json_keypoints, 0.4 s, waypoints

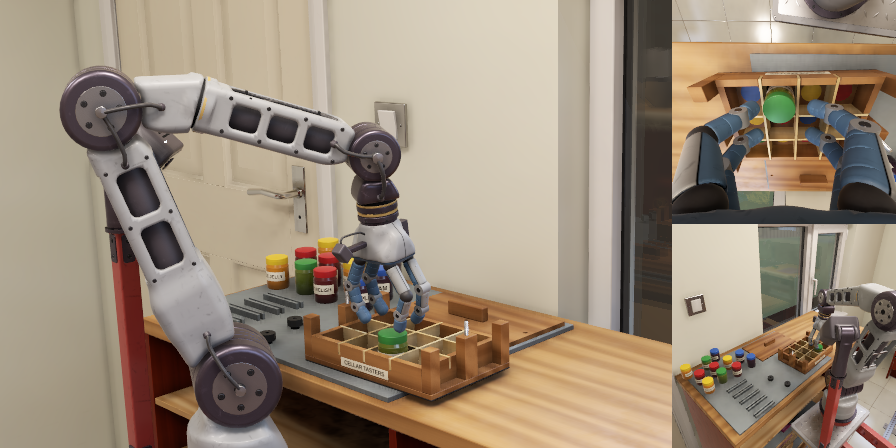R 542 -85 107, 11 1 -99, -13 99 -1, 52, tips 19 -34 146, 18 34 146, -18 34 146, -18 -34 146. Base. Camera -418 -1314 601, 56 80 -22, 81 -58 -5
{"arm": {"points": [529.0, -86.2, 225.9, 547.1, -120.8, 106.8, 537.4, -49.3, 106.4], "thumb": [18.7, -34.2, 146.0], "index": [18.4, 34.0, 145.9], "middle": [-18.4, 33.6, 146.3], "ring": [-18.4, -33.7, 146.2]}, "base": [0.0, 0.0, 0.000]}

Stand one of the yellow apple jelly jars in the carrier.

{"arm": {"points": [567.2, -12.4, 269.1, 585.3, -47.2, 149.9, 575.3, 25.2, 149.7], "thumb": [18.4, -34.7, 146.0], "index": [18.4, 35.0, 145.9], "middle": [-18.4, 34.3, 146.3], "ring": [-18.4, -34.7, 146.1]}, "base": [0.2, 0.0, 0.000]}
